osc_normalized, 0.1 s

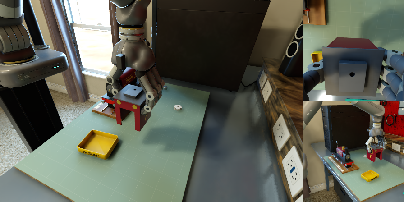R 679 45 192, -1 0 -100, 99 16 -1, 79, tips 0 -55 175, 30 47 178, 0 47 178, -30 47 178. Base. Camera 938 -273 456, -44 71 -55, 84 54 2

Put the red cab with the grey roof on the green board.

[0.087, -0.118, -0.056, 0.000, 0.000, 0.000, 0.16, 0.000, 0.000, 0.000, 0.000, 0.000, 0.000, 0.000, 0.000, 0.000, 0.000, 0.000, 0.000, 0.000, 0.000, 0.000]
